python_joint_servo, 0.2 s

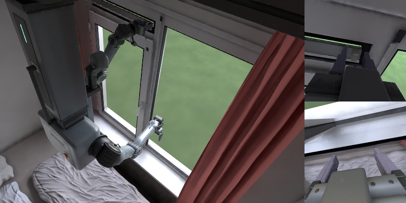R joints 37 -5 -7 53 2 -90 6, 626 -159 385, 0 0 -100, 0 -100 0, 94. L joints 104 -4 -20 66 -16 -83 36, 660 73 1288, 100 0 -6, 0 -100 0, 42. Torso joints 707. Camera -315 -695 1802, 61 40 -68, 63 -77 11
right.servo_j([0.650, -0.093, -0.123, 0.919, 0.043, -1.575, 0.111])
right.gripper.move(0.094)
left.servo_j([1.810, -0.070, -0.348, 1.154, -0.285, -1.452, 0.636])
left.gripper.move(0.042)
torso.move(0.707)

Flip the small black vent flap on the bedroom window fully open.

left.servo_j([1.812, -0.068, -0.350, 1.146, -0.282, -1.444, 0.635])
left.gripper.move(0.002)
